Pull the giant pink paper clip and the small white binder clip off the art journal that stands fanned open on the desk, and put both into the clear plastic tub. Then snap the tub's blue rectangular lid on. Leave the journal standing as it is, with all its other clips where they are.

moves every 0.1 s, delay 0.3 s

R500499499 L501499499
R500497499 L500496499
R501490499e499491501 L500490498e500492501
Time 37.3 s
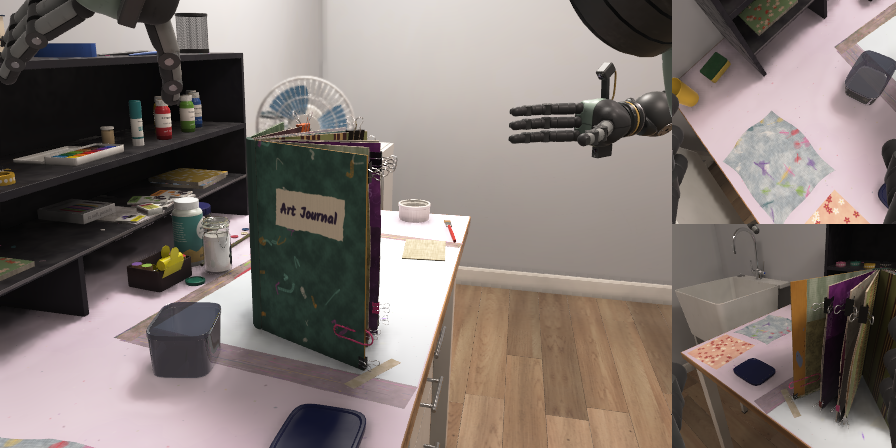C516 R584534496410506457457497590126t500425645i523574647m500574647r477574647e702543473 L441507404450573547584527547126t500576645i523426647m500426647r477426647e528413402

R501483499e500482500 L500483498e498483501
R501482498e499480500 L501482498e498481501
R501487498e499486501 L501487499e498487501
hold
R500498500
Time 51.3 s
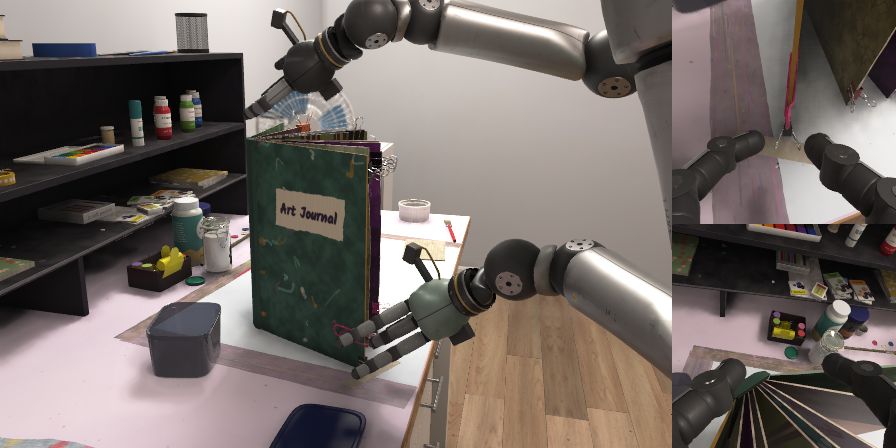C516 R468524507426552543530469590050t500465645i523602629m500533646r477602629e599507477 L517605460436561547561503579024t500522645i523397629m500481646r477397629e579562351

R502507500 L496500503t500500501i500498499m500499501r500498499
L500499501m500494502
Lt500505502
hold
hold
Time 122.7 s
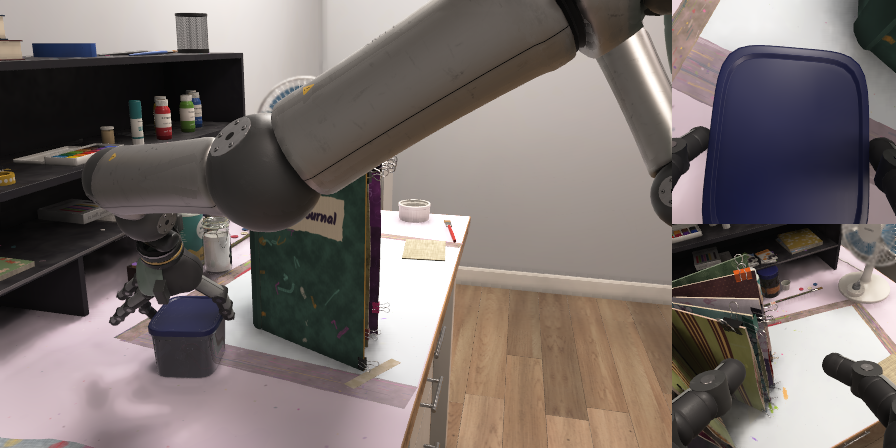C516 R548513521430544557563500578050t500465645i523602629m500533646r477602629e620550453 L441601473504584554600499496102t500565645i523396628m500445646r477397628e485527378

L502501499
L502501499
L502502499
L501498499
hold
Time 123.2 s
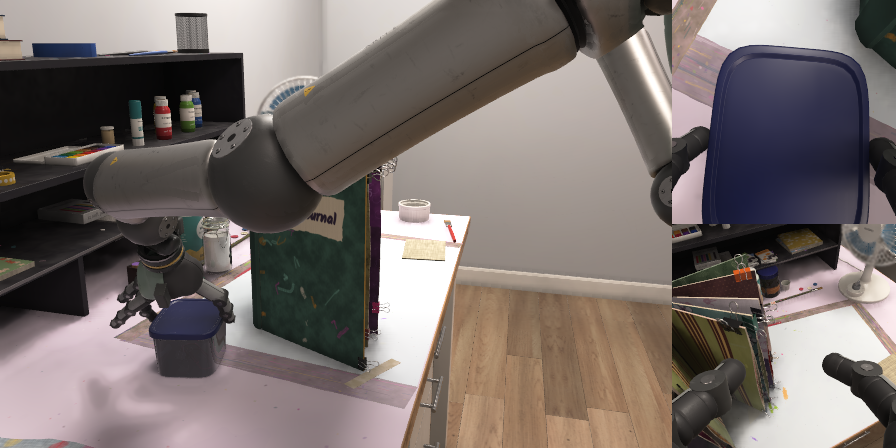C516 R548513521430544557563500578050t500465645i523602629m500533646r477602629e620550453 L441603473503584554600499496102t500565645i523396628m500445646r477397628e486527378

L502499500
L502499500
hold
hold
Lt500493501m500502500
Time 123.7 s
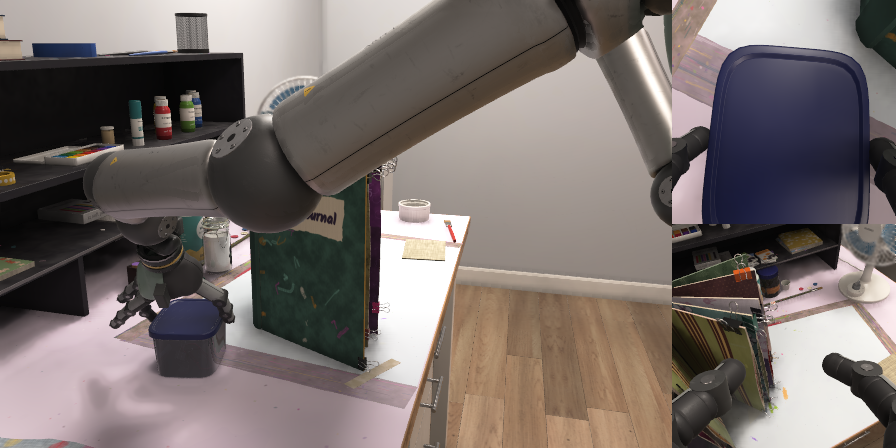C516 R548513521430544557563500578050t500465645i523602629m500533646r477602629e620550453 L441603473503584554600499496102t500565645i523396628m500445646r477397628e486527378

Lt500497501m500501500
Lt500501500m500501500
Lm500501500
hold
Lt500501500m500500501
Lt500503500m500499501
Lt500506500m500494501
Lt500507500i500501501m500490500r500500501
Lt500503500
Lt500499500r500501501
Lt500497500
Lr500499499
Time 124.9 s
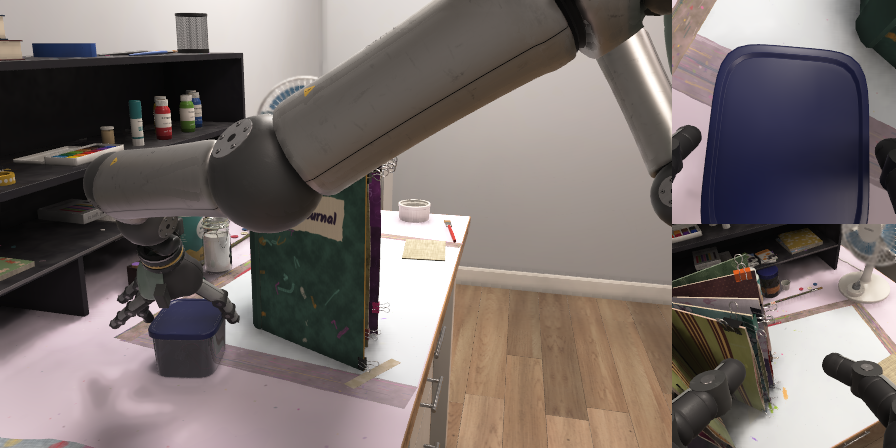C516 R548513521430544557563500578050t500465645i523602629m500533646r477602629e620550453 L441603473504584554600499496119t500572645i523396628m500436647r477396628e486527378

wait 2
L502496499
L503493499499500501500
L503490499498500501500
L503487499498500501500
L502487500499500501500
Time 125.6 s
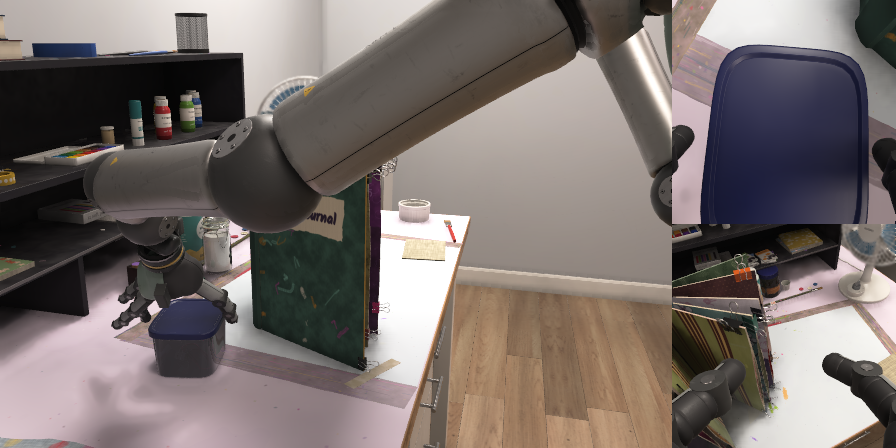C516 R548513521430544556563500578050t500465645i523602629m500533646r477602629e620550453 L441603473504584554600499496119t500569645i523397629m500433647r477398630e486527378

L502489499499500501500
L502492500
hold
hold
hold
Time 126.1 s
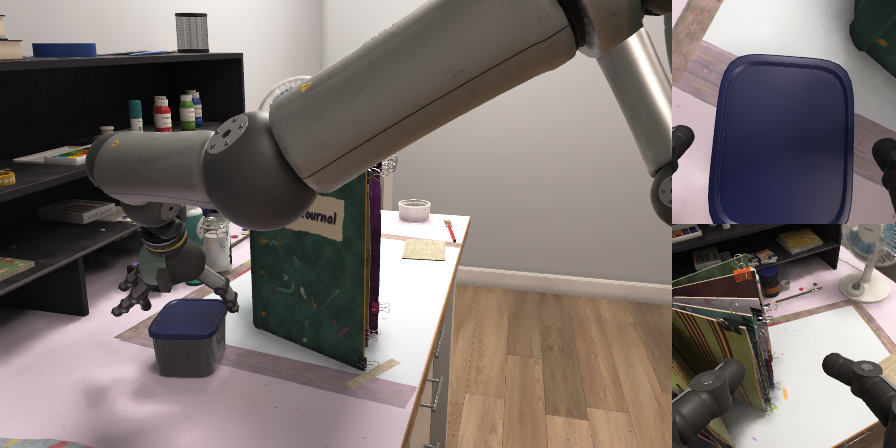C516 R548513521430544556563500578050t500465645i523602629m500533646r477602629e620550453 L441598473502586552600500496119t500569645i523397629m500433647r477398630e485526376

hold
Lt500498500m500502500r500499499
Lt500494500m500506500
Lt500491500m500509500
Lt500489500m500510500
Lt500491500m500511500
Lt500493500m500511500
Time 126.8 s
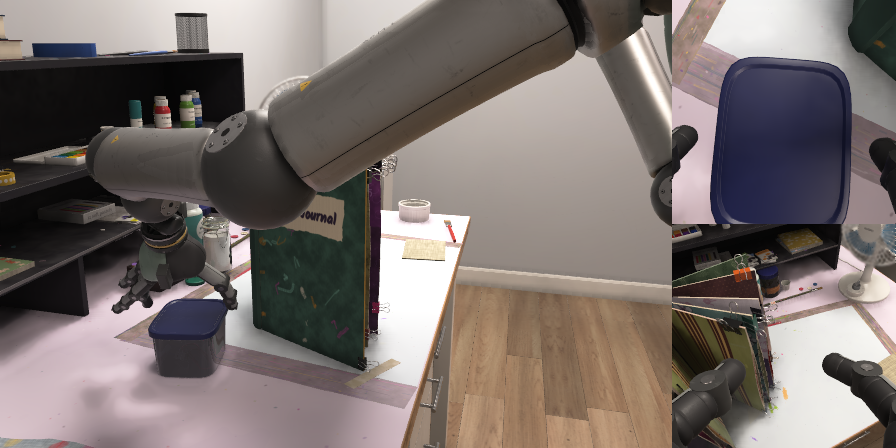C516 R548513521430544557563500578050t500465645i523602629m500533646r477602629e620550453 L441597473502586551600500496111t500566645i523397629m500437647r477399631e485526377

Lt500495500m500511500
Lt500494500m500511500
Lt500493500m500510500
Lt500492500m500505500
Lt500491500m500504500
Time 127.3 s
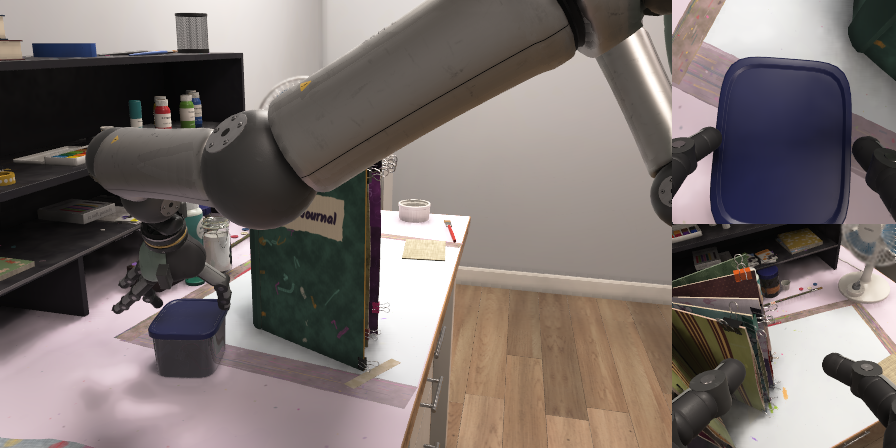C516 R548513521430544556563500578050t500465645i523602629m500533646r477602629e620550453 L442597473502586551600500496085t500555645i523397629m500453647r477399631e485526377

Lt500491500
Lt500499500i500501501m500506499
Lt500503500m500501500
Lt500501500
Lt500496499
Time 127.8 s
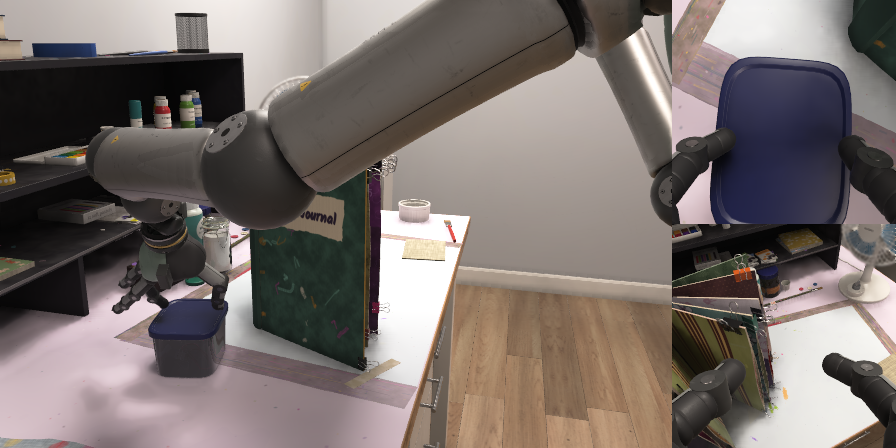C516 R548513521430544556563500578050t500465645i523602629m500533646r477602629e620550453 L442597473502586551600500496068t500546645i523397629m500460647r477399631e485526377

Lt500496500
Lt500496500m500499500
Lt500495500m500508499r500499499
Lt500498500m500499500r500498498
hold
hold
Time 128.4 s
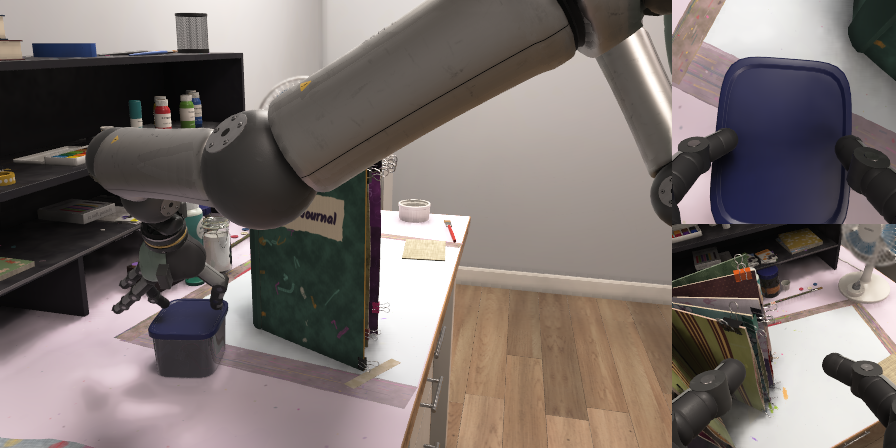C516 R548513521430544556563500578050t500465645i523602629m500533646r477602629e620550453 L442597473502586551600500496064t500543645i523398630m500462647r477399631e485526377

Lm500498500r500497497
L502499499
L502502499
L501504499
L501505500
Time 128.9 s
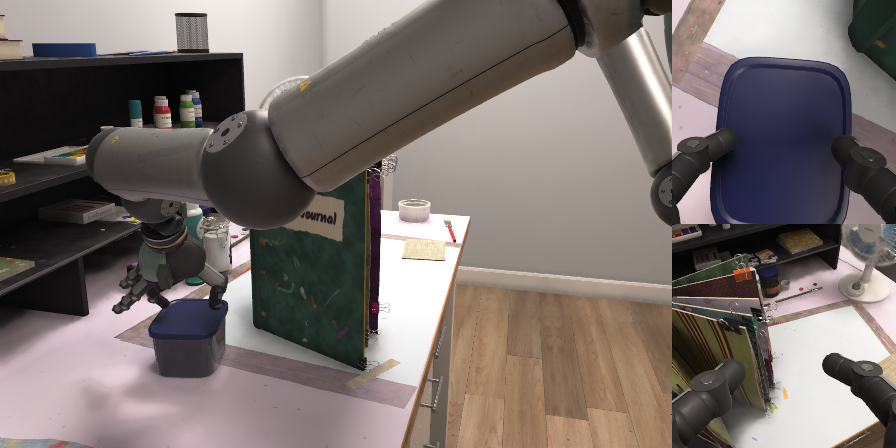C516 R548513521430544556563500578050t500465645i523602629m500533646r477602629e620550453 L442597473502586551600500496062t500541645i523398630m500461647r477399631e485526377

L501505500
L502506499
L502508499t500499500
L502511499
L502514499
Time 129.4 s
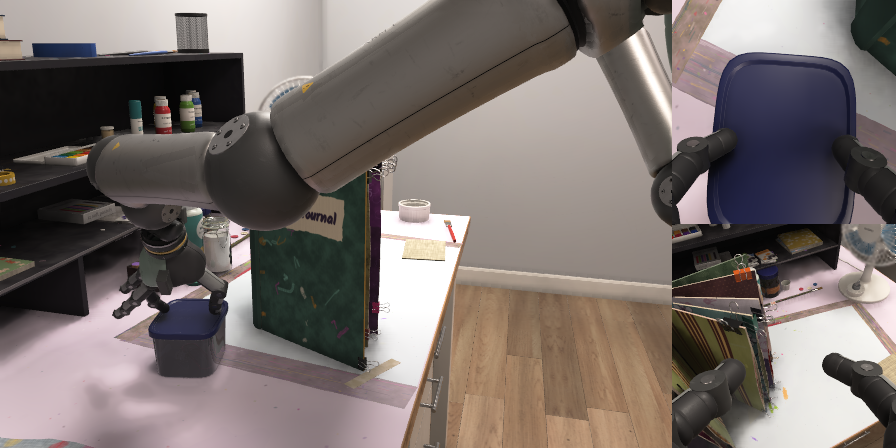C516 R548513521430544557563500578050t500465645i523602629m500533646r477602629e620550453 L441599473502586552600500496062t500541645i523398630m500461646r477399631e485526377

L502516498
L502517499m500499501
L503518499t500497500m500498501
L503519498
L503520498t500496501m500497502
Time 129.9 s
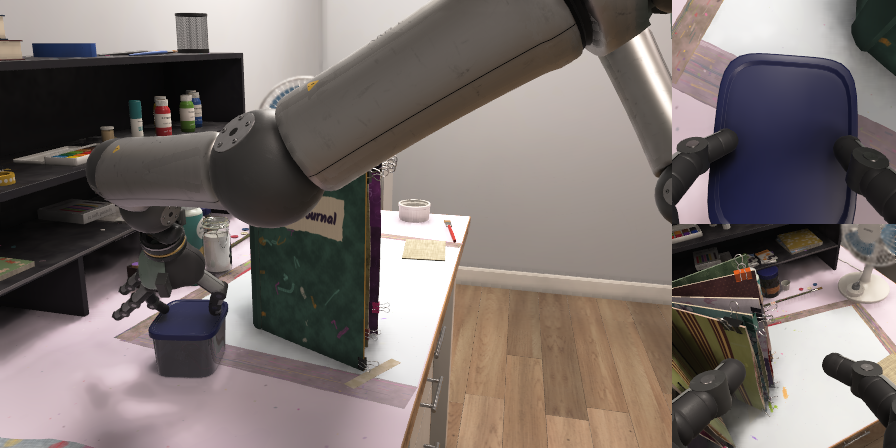C516 R549513521430543557563500578050t500465645i523602629m500533646r477602629e621550454 L441599473502585553600500496063t500542645i523398630m500462646r477399631e485526378

hold
Lt500495501
Lt500495501
Lm500496502
Lt500494501m500496503
L504517499
L503507498
L503496498t500494501m500496502
L502481499
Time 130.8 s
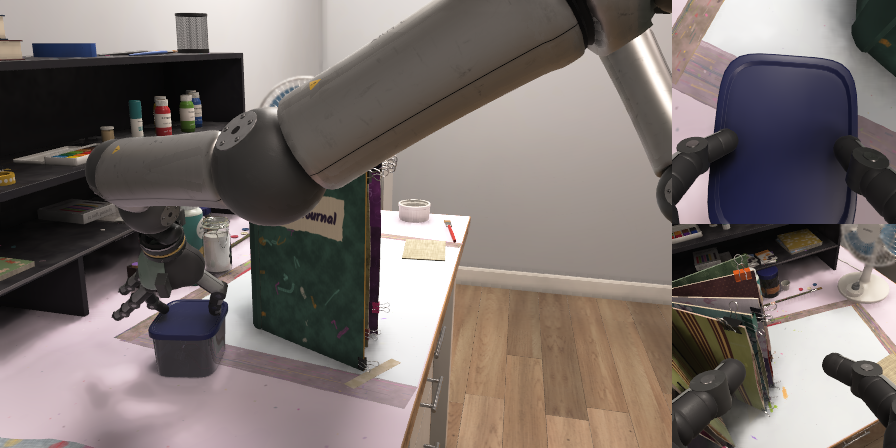C516 R549513521430543557563500578050t500465645i523602629m500533646r477602629e621550454 L441599473502585553600500496063t500542645i523398630m500462646r477399631e485526379

L504466497t500498500
R505497497 L511458489t500503500m500502499
L520460482
L526463477
L528467474m500501499e493489465
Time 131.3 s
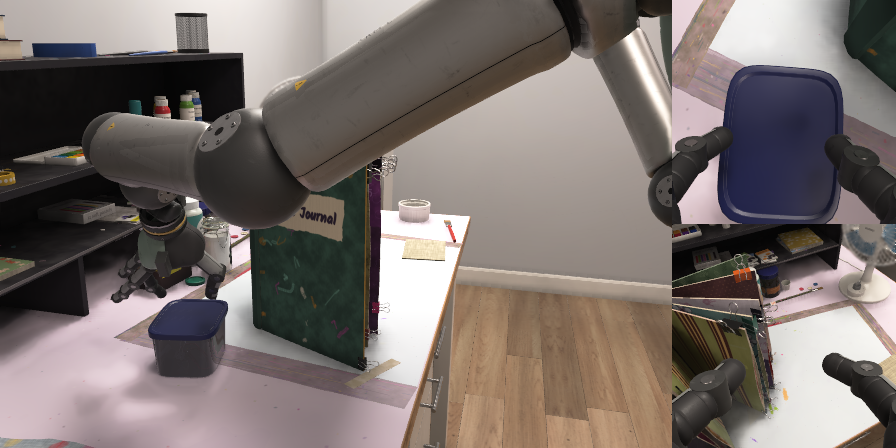C516 R547513522430544556563500578050t500465645i523602629m500533646r477602629e620550453 L441592473502586551600500496061t500537646i523398630m500458648r477399631e484525375

L528470474e490480464
L525474477e490475468
R502498499 L520480483e494481479
L514487489
L507494495
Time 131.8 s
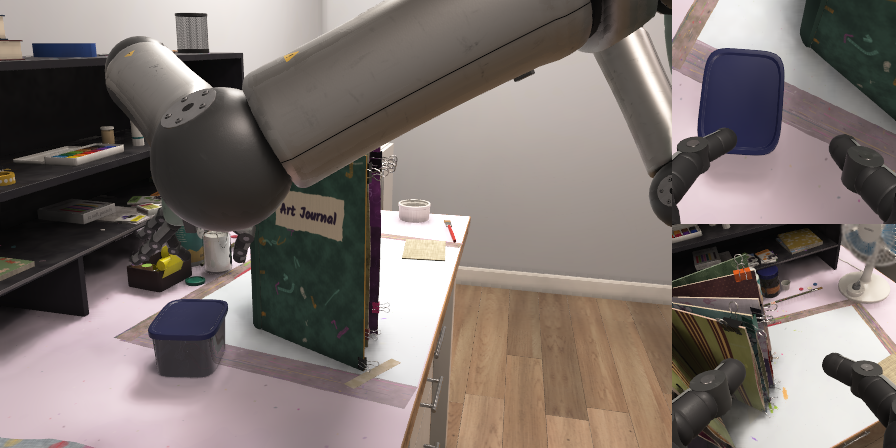C516 R548513521430544556563500578050t500465645i523602629m500533646r477602629e619549453 L455571459501586551600501496061t500540645i523398630m500461647r477399631e481520356

hold
hold
hold
L502499499
hold
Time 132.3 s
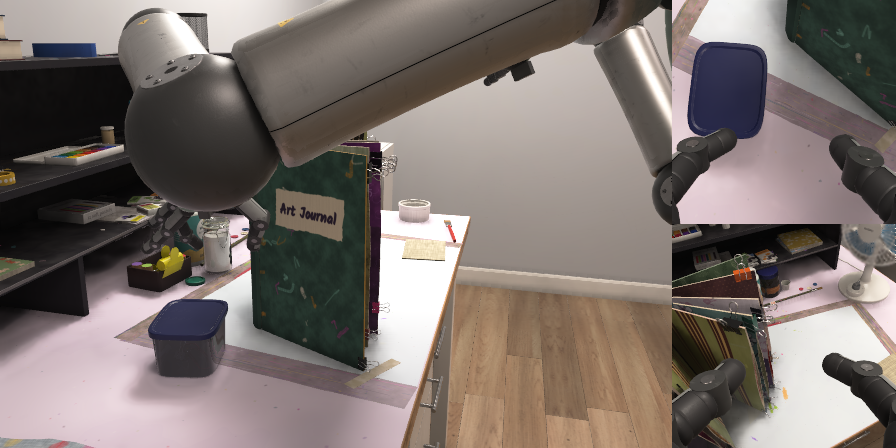C516 R548513521430544556563500578050t500465645i523602629m500533646r477602629e620549453 L460567456502586552600501496061t500540645i523398630m500461647r477399631e479515349

hold
hold
hold
hold
hold
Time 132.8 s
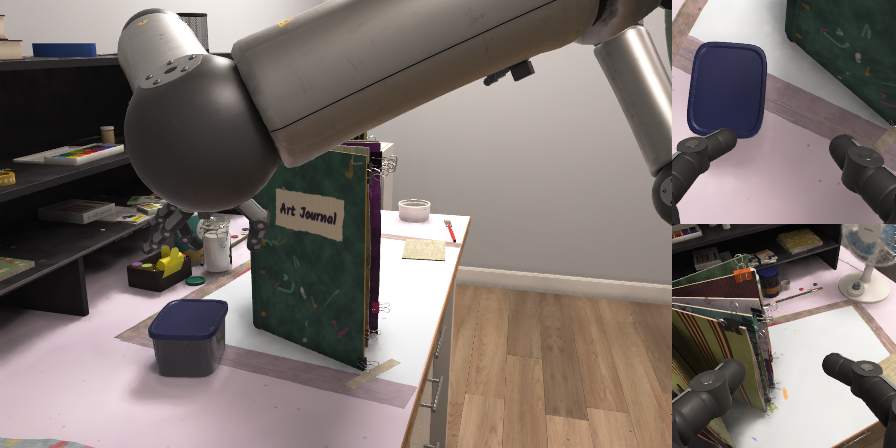C516 R548513521430544556563500578050t500465645i523602629m500533646r477602629e620549453 L460567455502586552600500496061t500540645i523398630m500461647r477399631e479515349

hold
hold
hold
hold
hold
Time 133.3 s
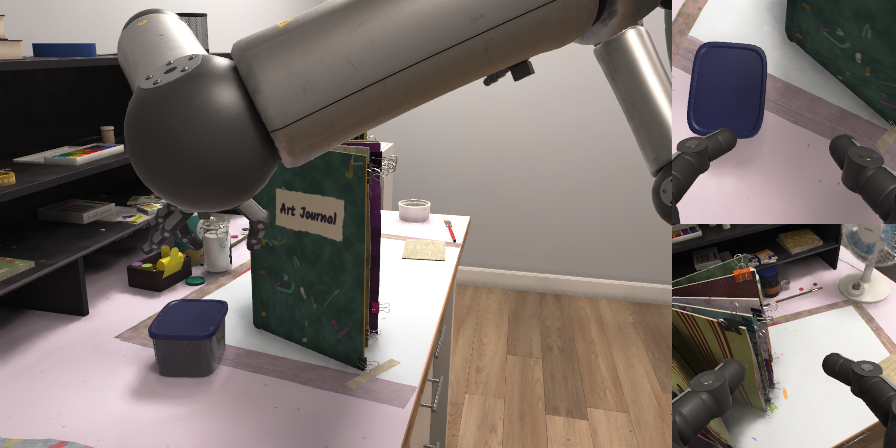C516 R548513521430544556563500578050t500465645i523602629m500533646r477602629e620549453 L460567456502586552600500496061t500540645i523398630m500461647r477399631e479515349

done
